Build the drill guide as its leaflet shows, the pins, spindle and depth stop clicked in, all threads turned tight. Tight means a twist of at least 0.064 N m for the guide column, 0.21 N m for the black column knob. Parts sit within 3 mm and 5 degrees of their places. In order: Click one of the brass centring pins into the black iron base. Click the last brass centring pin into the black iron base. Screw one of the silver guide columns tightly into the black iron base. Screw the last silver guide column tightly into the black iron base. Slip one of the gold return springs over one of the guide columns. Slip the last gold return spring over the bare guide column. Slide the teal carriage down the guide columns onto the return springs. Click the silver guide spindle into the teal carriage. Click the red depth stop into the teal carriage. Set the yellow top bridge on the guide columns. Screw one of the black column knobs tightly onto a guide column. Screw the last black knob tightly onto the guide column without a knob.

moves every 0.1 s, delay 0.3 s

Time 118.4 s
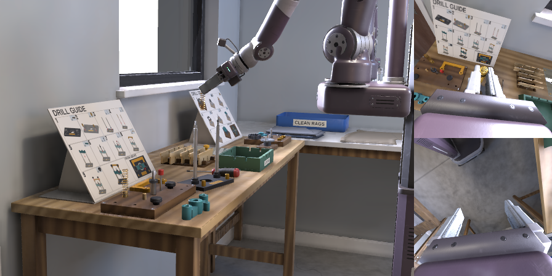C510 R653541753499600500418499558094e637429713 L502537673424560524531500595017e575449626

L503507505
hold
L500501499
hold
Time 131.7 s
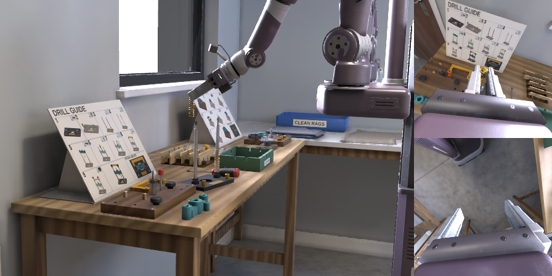C510 R653541753499600500418499558094e636430711 L490542657419557514517500599017e568452624

L505502502
L507503504
L508504505
L506506503501500499500
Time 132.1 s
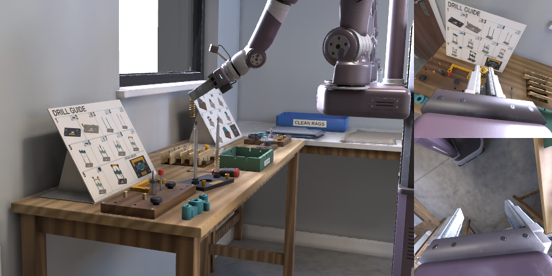C510 R653541753499600500418499558094e636430711 L491542658419557514517500599017e568452624

L504507501
L501507500
L500508500
L500509499
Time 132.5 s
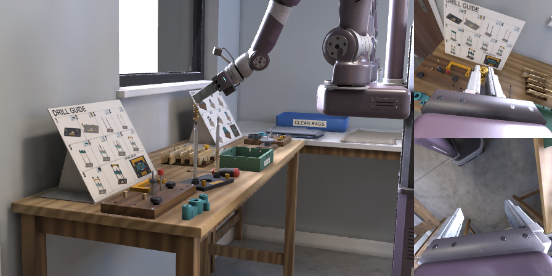C510 R653541753499600500418499558094e636430711 L494544660420558514517499599017e568453626

L500510499
L500510499
L500510499
L500508499
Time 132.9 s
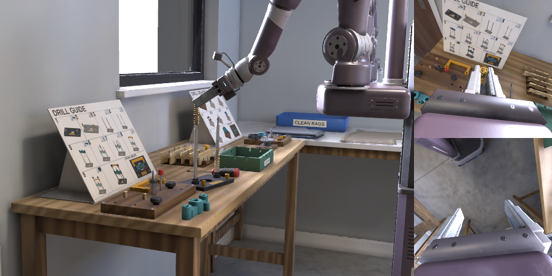C510 R653541753499600500418499558094e636430711 L494548660420558514517499599017e567456627

L500505499
hold
hold
hold
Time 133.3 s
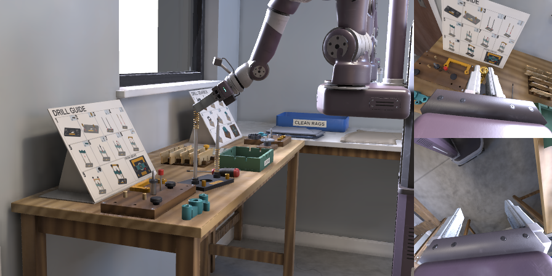C510 R653541753499600500418499558094e636430711 L494552660419558514517500599017e566458628

L500505499
L500511499
L500520499
L500527500
L500532499
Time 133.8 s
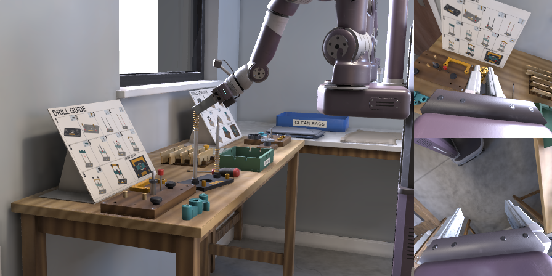C510 R653541753499600500418499558094e636430711 L494555660420558514517500599017e565460629

L500533499
L501534499
L501534499
L500533499
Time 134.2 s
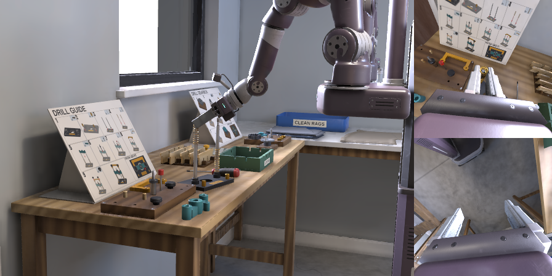C510 R653541753499600500418499558094e636430711 L494567660419558514517500599017e561470633

L500533499
L501530499
Re499500500 L501526499e498525501
L500519499
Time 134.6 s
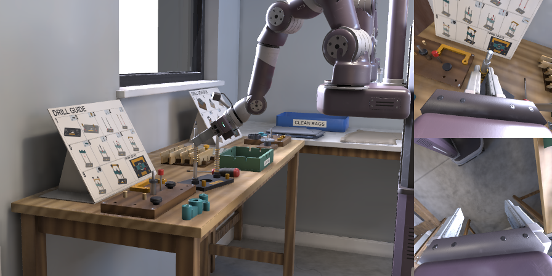C510 R653541753499600500418499558094e636430711 L494582659419557514517500599017e557483636

L500513499
L501507499
L500504499
L500503499
